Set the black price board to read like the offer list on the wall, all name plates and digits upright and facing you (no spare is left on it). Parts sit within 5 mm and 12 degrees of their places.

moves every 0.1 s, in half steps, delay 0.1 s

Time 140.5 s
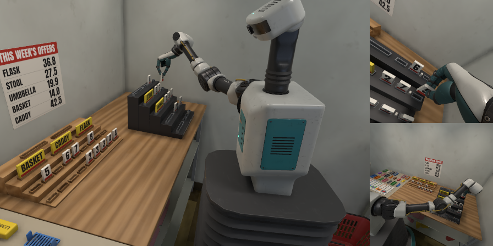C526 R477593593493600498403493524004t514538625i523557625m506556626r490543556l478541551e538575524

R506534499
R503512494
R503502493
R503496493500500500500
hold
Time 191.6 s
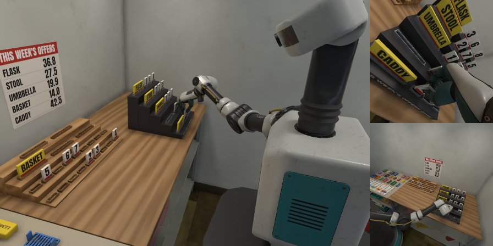C526 R513632555502595531402495520004t516537624i524556625m507555625r490543556l478542551e567597464

R501510494
R501508496
R501504494
hold
hold
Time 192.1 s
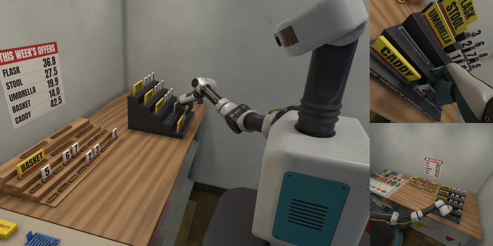C526 R513635555503595531402496519004t516537624i524556625m507555625r490543556l478542551e565597463

R503494496
hold
hold
R501498494t501505498i500497499m499497499
Rt499500500i500499500m500499500
Rt500498500i500502500m500502500
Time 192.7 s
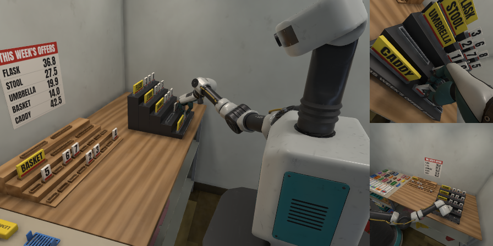C526 R513635555503595531402496519004t516537624i524556625m507555625r490543556l478542551e565597463

Rt500496500i500505500m501504500
R503486496t500494500i500507500m500508500r500499502l500499501
R503470494t500496500r501497503l501497503
R505444487r500499505l500499504
R503424474498500500500r500499503l501499503
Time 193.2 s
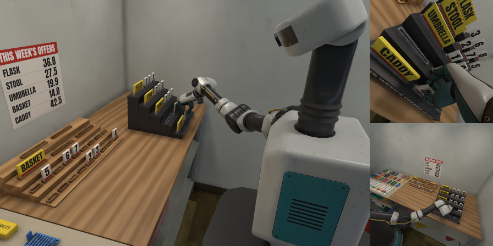C526 R513633555503595531402496519017t515530624i524562625m507563625r490542558l478540552e566596464

R497412451494500497500r500501505l500501504
R485412430493502497500r500499505
R461418415493502497500t499500500l500500503
R438430415492502499500r500500502
R417444419494502501500r500500501
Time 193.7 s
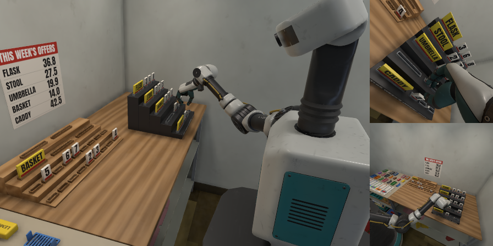C526 R510615543505596528402499520019t515530624i524563625m507564625r490540565l478540558e572597464

R408454426
R403464429497502504500l501500501
R399474428
R400488426499504504500l501499501
R400502426499504504500
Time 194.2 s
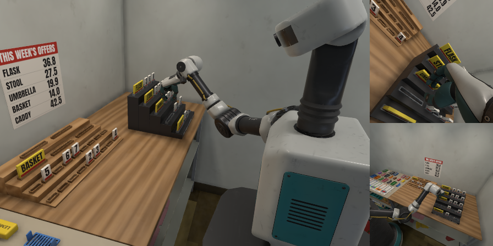C526 R488605525504597525402498522019t515530624i524563625m507564625r490540566l479540559e553600458

R402516427499504504500
R401526429500504502500
R403536431500506502500
R404538435502506502500
R411536441502506502500
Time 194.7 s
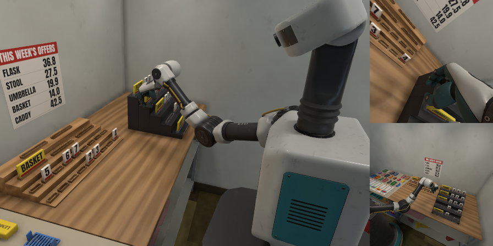C526 R464610508502597524403496526019t515530624i524563625m507564625r490540566l479539560e533605444

R422530451502504502500
R446522463
R466514477502502502500
R484504487
hold
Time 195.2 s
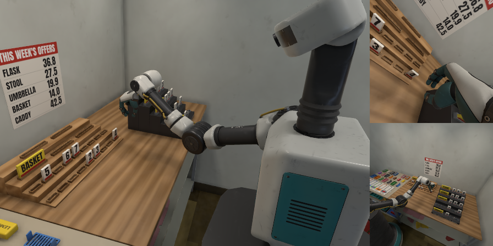C526 R447617498502597524404495529019t515530624i524563625m507564625r490540566l479539560e523605433

hold
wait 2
R502496498
R502496500
hold
hold
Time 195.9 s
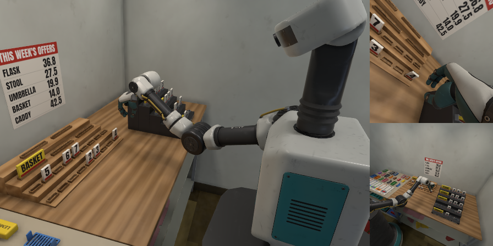C526 R446618498502597524405494529019t515530624i524563625m507564625r490540566l479539560e522605432

hold
B500501501
B504509510
B509523526
B514538542
B516546550
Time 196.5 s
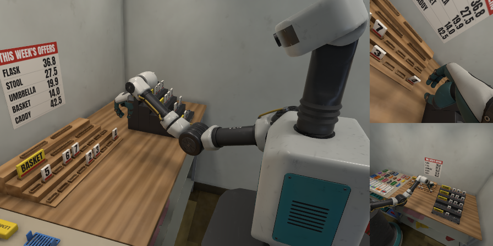C526 R439618492500597524404494526019t515530624i524563625m507564625r490540566l479539560e516605428

B516544549
B513534538
R516496513 B507518520
hold
hold
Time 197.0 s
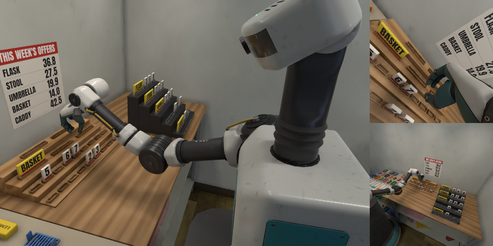C526 R403618452498597525401495512019t515530624i524563625m507564625r490540566l479539560e491605404

hold
hold
hold
hold
hold
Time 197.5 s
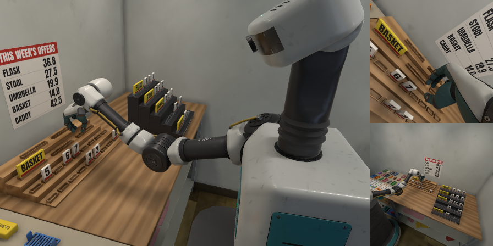C526 R405618455497597524401494512019t515530624i524563625m507564625r490540566l479539560e491605404

hold
hold
hold
R496490491
R491482482500502500500
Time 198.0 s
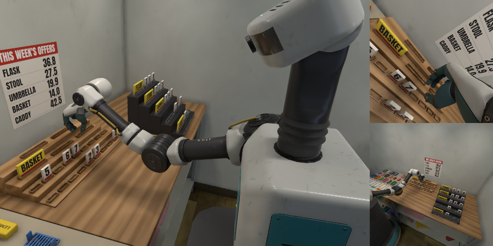C526 R405618455497597524401494512019t515530624i524563625m507564625r490540566l479539560e491605404

R480470468498504502500
R468464453496504501500
R454468432496506501500
R442476418496508501500
R438490409493508503500
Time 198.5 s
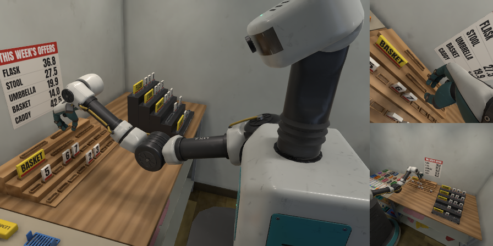C526 R398613447497598522401494515019t515530624i524563625m507564625r490540566l479539560e486600399

R436500409493508503500
R440518409493508503500
R443530414495508503500
R454542430495506503500
R467546449
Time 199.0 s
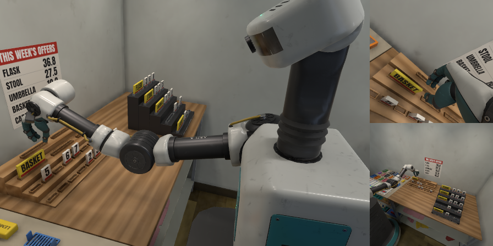C526 R383615425497599517403493522019t515530624i524563625m507564625r490540566l479539560e479592385

R483540472
R494528487
R501514496
hold
hold
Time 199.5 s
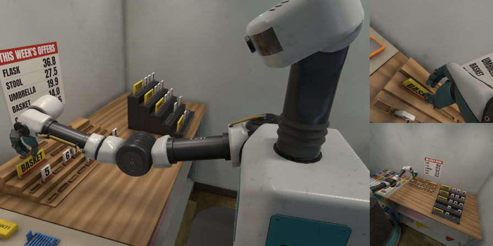C526 R378624418497599516403493524019t515530624i524563625m507564625r490540566l479539560e478591381

hold
R503506496500502500500
R503516496t500504500i500495500m500495500
R503522496
R502520498t500504500i500495500m500495500
R502514498t500504500i500494500m500495500
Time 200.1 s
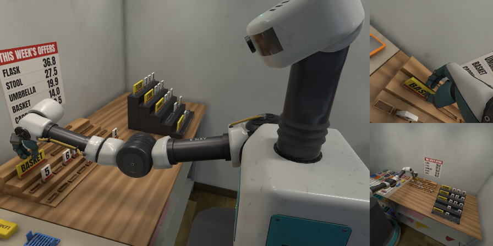C526 R378627418497599516403493524013t515533624i524560626m507560625r490540566l479539560e478592381

Rt500504500i500495500m500495500
Rt500504500i500494500m500495500
R505498497t500501499i499498499m500499499
Rt501506498i499497498m499498498r500500499l500500499
R503498496t501511497i498496498m499497498r500500497l500500497
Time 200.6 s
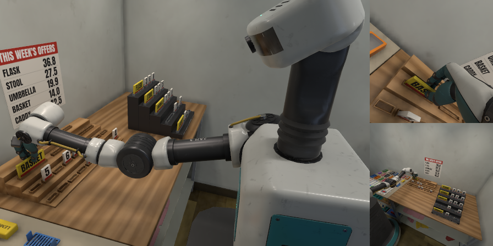C526 R378629418497599516403493524006t515535625i524554626m507555626r490540566l479539560e478592381

R503486496t502513496i499494498m499496498l501500497
R504472499t501511496r500500497
R513454508498500500500m500495498r500500497l501501497
R525442521498500498500i498493498
R547442543497500495500r500500497l500500498
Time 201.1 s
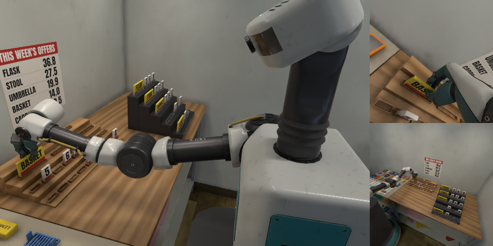C526 R379626419497599515403493525004t515536624i524555626m506556625r490540562l479539556e478592381

R568448563495500495500r500500497l500500498
R583458579495500493500
R589462582495500493500
R591468580495500493500t502511497r500501498l500501498
R593470580495500493500
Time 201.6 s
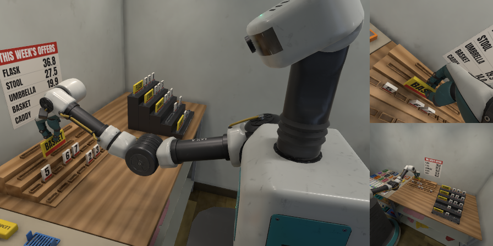C526 R394615434501599512403498525004t514536624i524554626m506555625r490540558l479540553e483598392

R595472579495502493500
R595474579495502493500r499501499l500501499
R596476577495502493500
R596478577497500493500
R596480575497500493500r500502499
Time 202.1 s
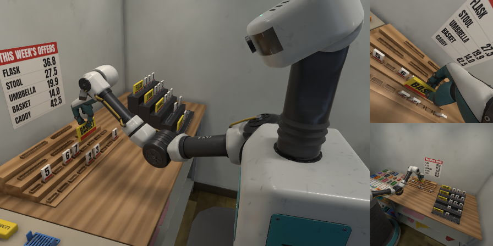C526 R417609454506599508403504526004t514536624i524554626m506555625r490541556l478541551e493603409

R596482575495500493500
R598482575495502493500
R596482577495502495500
R596484577495502495500
R595484579495500495500
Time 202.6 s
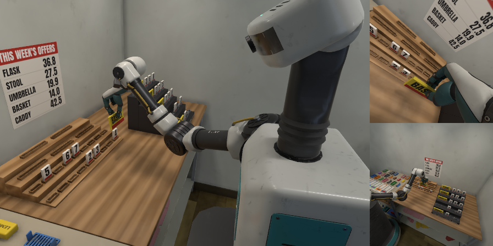C526 R440606473512599505404510526004t514536624i524554626m506555625r490543555l478541551e509602428

R595486581495500495500
R592486582495500495500
R592488584
R590490584
R589494588501500504500
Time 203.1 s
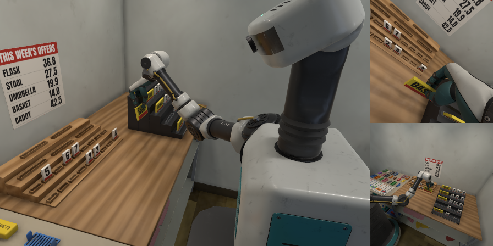C526 R463603493515599500404515525004t514536624i524554626m506555625r490543555l478541551e527594443

R585496589505500507500
R582500593508498510500
R576506594512498514500
R572518595515498517500
R567530590517498519500
